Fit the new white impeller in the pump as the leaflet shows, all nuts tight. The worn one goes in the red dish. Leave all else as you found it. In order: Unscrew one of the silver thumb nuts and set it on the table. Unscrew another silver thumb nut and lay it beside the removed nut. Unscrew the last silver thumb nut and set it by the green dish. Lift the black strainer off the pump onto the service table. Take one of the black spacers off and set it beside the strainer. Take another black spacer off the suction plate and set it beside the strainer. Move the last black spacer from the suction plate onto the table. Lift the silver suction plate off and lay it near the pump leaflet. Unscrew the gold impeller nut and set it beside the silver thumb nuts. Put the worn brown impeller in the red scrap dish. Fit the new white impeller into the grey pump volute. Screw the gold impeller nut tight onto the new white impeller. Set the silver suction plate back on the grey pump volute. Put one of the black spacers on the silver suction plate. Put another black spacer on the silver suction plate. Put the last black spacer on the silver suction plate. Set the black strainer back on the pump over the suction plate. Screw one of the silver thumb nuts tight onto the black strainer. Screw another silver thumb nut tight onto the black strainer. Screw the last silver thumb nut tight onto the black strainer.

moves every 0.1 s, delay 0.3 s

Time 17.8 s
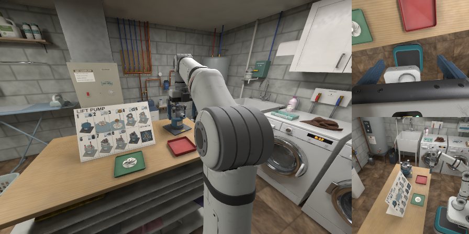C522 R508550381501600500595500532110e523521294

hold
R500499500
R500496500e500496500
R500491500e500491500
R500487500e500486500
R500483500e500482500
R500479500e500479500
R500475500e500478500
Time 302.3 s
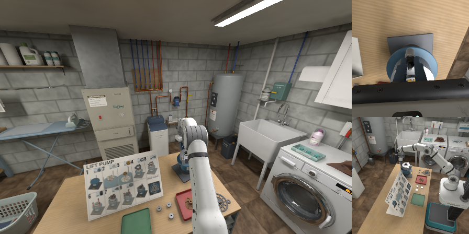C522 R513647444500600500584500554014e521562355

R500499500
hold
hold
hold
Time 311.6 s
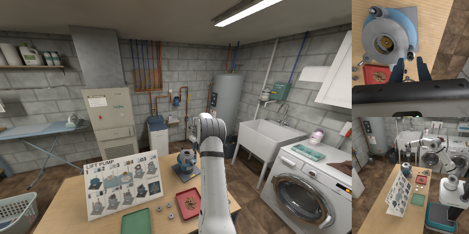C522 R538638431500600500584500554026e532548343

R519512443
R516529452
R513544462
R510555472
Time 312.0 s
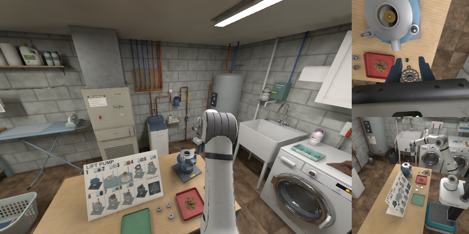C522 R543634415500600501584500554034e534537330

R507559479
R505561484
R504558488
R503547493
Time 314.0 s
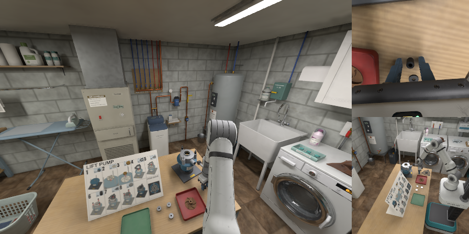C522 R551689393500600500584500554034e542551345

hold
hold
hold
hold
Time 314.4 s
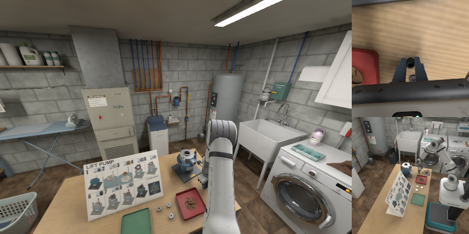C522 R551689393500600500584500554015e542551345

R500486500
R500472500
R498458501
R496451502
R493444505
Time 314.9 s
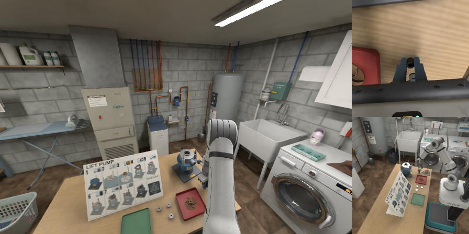C522 R551686393500600500584500554015e542550343

R489440506
R487438508
R486439509
R483441512
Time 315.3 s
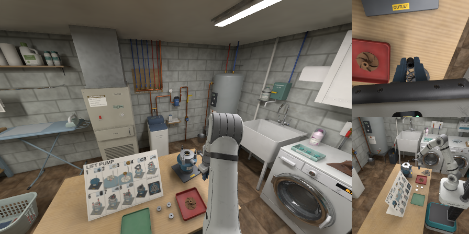C522 R549664394500600500584500554015e538539332

R478446516
R466461523
R456477530
R450491534
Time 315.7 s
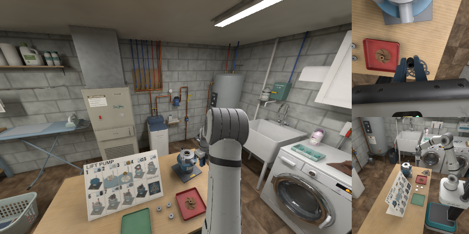C522 R542639398500600500584500554015e533531321

R451498534
R461500527
R472500519
R486500509
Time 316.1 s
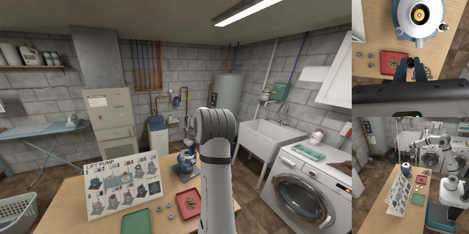C522 R524630410501600500584500554015e527533324

R495500503
hold
hold
R501510500
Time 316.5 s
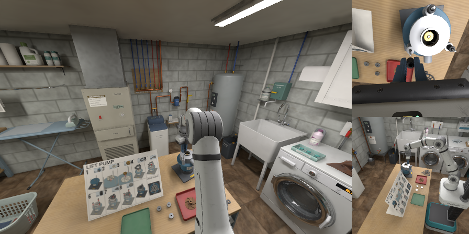C522 R514630417500600500584500554015e522537330

R501520500
R501521500
R500516500
R500517499
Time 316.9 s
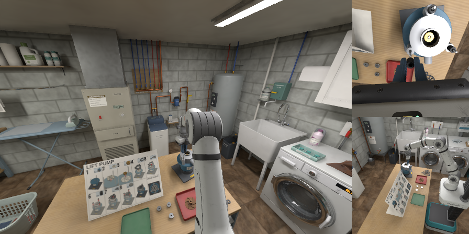C522 R514633417500600500584500554015e522537331

R500522499
R500523500
R500517500
R500508500
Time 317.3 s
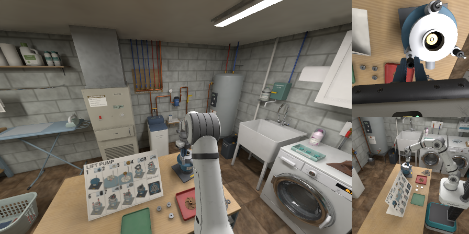C522 R514641417500600500584500554015e522539334

R500503500
hold
R500501500
R500501500500500500511
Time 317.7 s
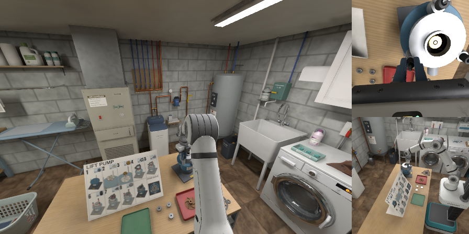C522 R514647417500600500584500554015e522542336

hold
R500500500
hold
hold
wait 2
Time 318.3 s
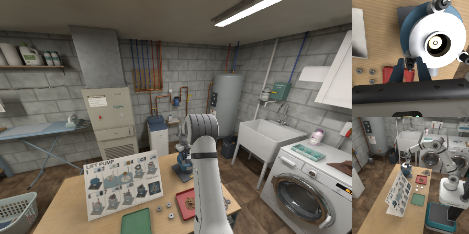C522 R514647417500600500584500554026e522542336

hold
R500487500
R500475499
R502469496
R506471492500500500516
R515482480
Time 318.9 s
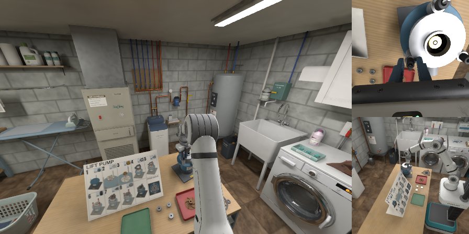C522 R514645417500600500584500554026e522541335

R524493467
R531501457
R533506454
R531518457
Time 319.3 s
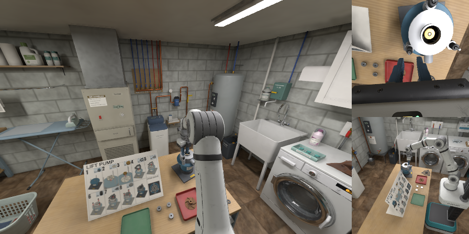C522 R517634413500600500584500554028e523536328

R528530463
R530538468
R534538471
R540533472
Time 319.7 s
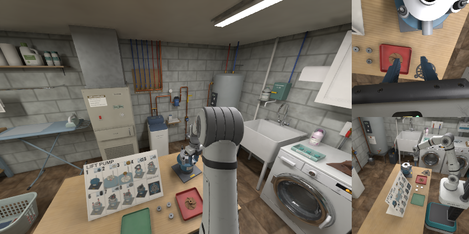C522 R530637396500600501584500554042e528529317

R544528472
R547526472
R547526472
R540530476
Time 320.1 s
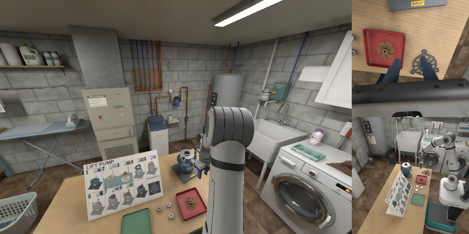C522 R544652383500600500584500554042e534529316

R530535482
R517535490
R507528497
R501515499
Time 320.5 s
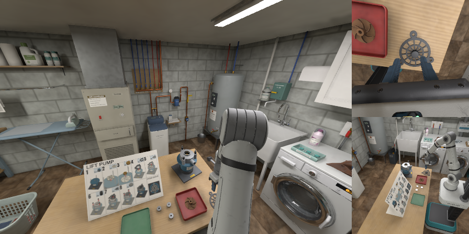C522 R563664372499600500584500554042e544531318

hold
hold
hold
R500508501
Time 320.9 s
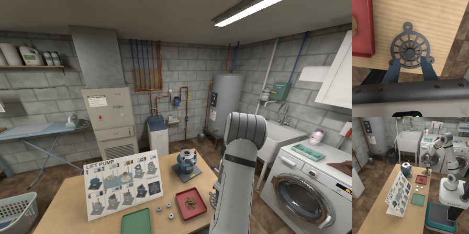C522 R567676369499600500584500554042e549537325

R500517501
R500522500
R500522500
R500521500500499499500
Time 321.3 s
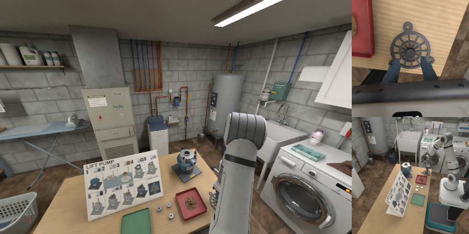C522 R567677369500600500584500554042e550537326

R500518500
R500510500500500500500
R500503500
hold
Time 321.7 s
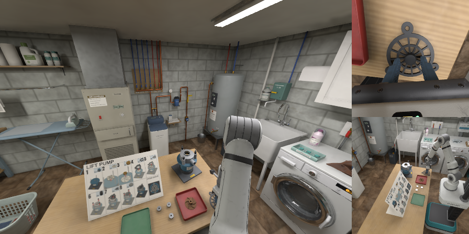C522 R567686370500600500584500554042e552543333

R500500500500500500460
R500500500500500500460
R500500500500500500461
hold
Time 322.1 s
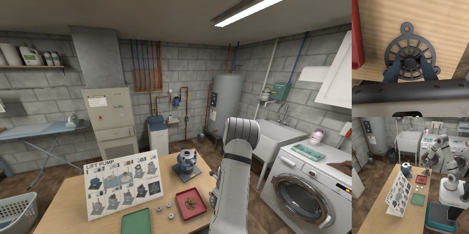C522 R567689370500600500584500554042e553544335

hold
hold
hold
hold
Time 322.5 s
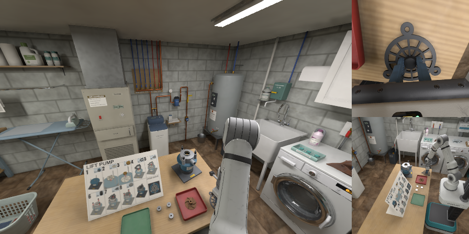C522 R567689370500600500584500554024e553545334

R500487500
R499473500
R497460503
R494453507
R489449516
R483448523
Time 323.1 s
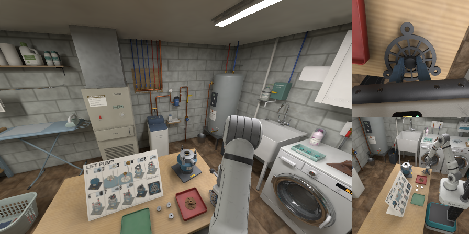C522 R567681370500600500584500554024e552541331

R480449527
R479449529
R479449529
R478450530
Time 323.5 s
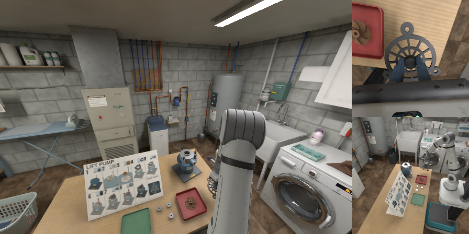C522 R562660377501600500584499554024e543532320

R477453532
R474458536
R470470541
R467483546
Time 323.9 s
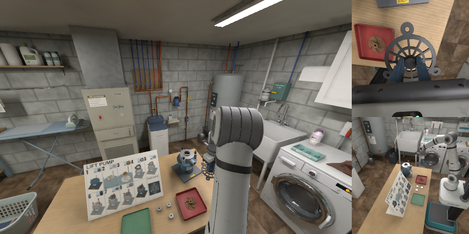C522 R553639389501600500584499554024e537528314

R465493550
R464498551
R464501549
R466501546
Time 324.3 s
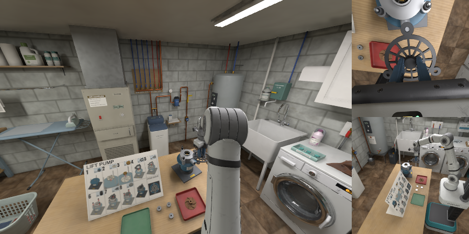C522 R540628407501600500584500554024e532531320

R473500537
R482500526
R491500513
hold
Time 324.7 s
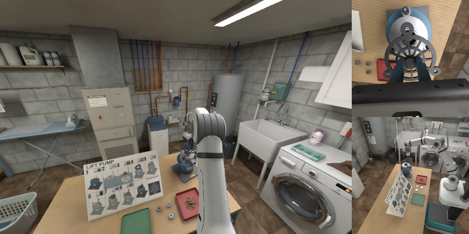C522 R525628426501600499584500554024e527541335

hold
hold
hold
R500510500
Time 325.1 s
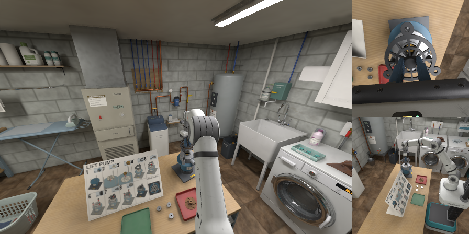C522 R521628431501600500584500554024e525546341

R500521500
R500523500500501501500
R500518500
R500513499
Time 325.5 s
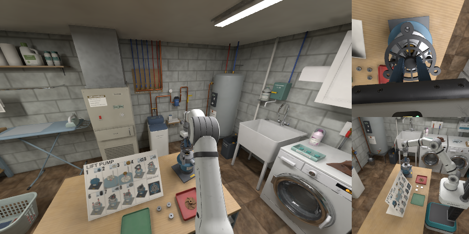C522 R521631431501600500584500554024e525546341

R500512499
R500511500
R501509500
R501505500
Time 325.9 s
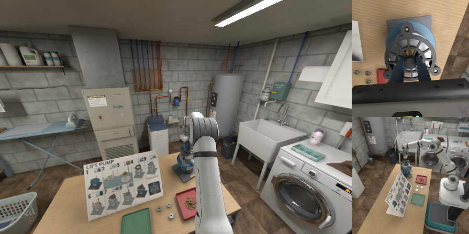C522 R521638431500600500585500553024e525548343

hold
R500501500500500500500
hold
R500501500500500500510
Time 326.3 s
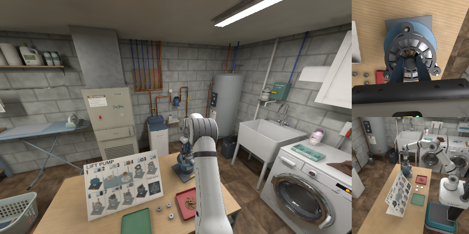C522 R521641431500600500585500553024e525549344

R500500500500500500509
hold
hold
hold
hold
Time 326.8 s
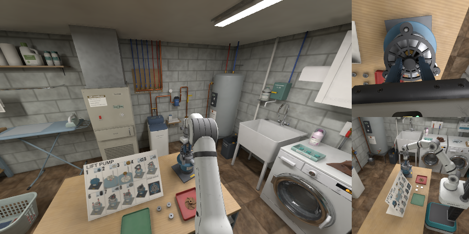C522 R521641431500600500585500553034e525549344

hold
R499488499
R498478496500499500509
R491479485500494500500
R483488473500490500500
R474495460500485500500
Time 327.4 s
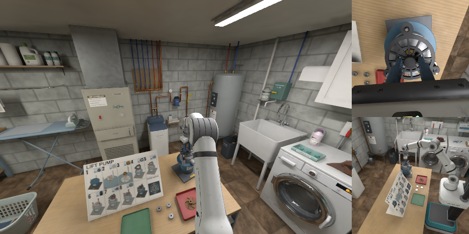C522 R521638431500600500584500554033e525548343

R469498451500481500500
R466501446499479500500
R466505447499479500500
R467514449500479500500
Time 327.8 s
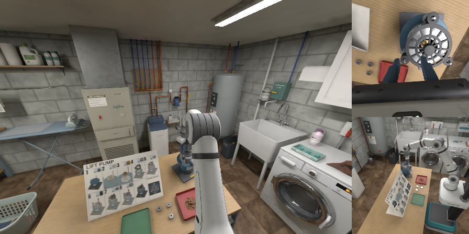C522 R513634418500600501574500567042e522540334

R468522450500479500500
R470529452499479500500
R472534455499479500500
R472536457500480500500
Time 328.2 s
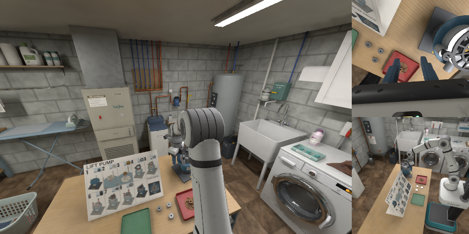C522 R500638396500600501551499586042e518531320

R472536457500480500500
R472536456500479501500
R473538457499479501500
R477542463499480500500
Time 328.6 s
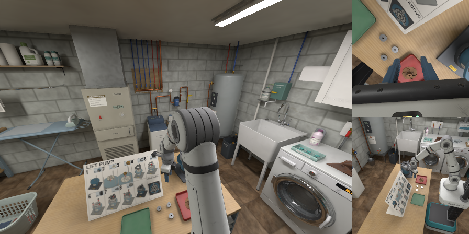C522 R488652377501600501523499597042e512529314

R482545472500480500500
R490540484500484500500
R497529494500489501500
R500515499
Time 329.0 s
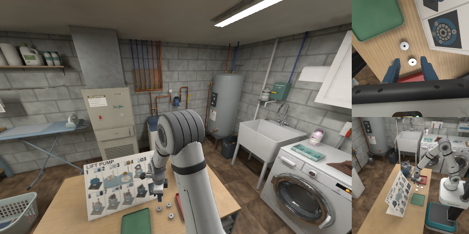C522 R477669361501600500493500600042e504531316

R500505500500498500500
hold
hold
R501510500
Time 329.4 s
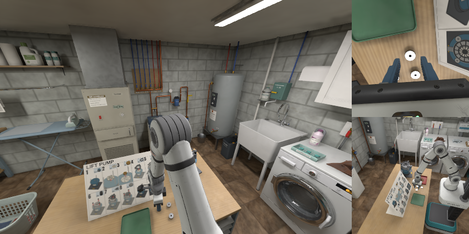C522 R476679358500600500479500598042e498537322

R501521500
R500526500
R499523500
R500514500
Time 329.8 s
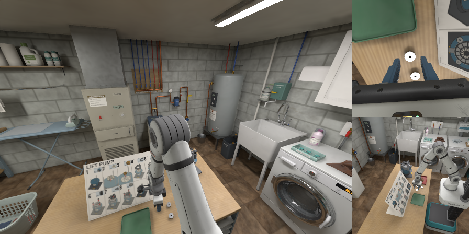C522 R476682358500600500479500598042e497538324

hold
hold
R500499500500500500460
R500499499500500500460
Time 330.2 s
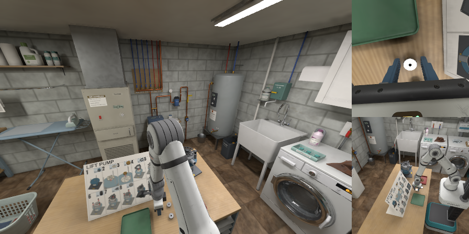C522 R476690358500600500479500598042e493544330

R500500500500500500460
R500500500
R500500500500500500467
hold
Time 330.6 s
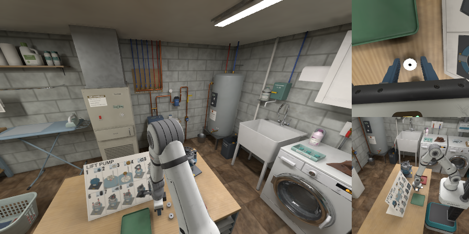C522 R476690358500600500479500598038e493544330

hold
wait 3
R500487500
R500473501
R503460504500498500500
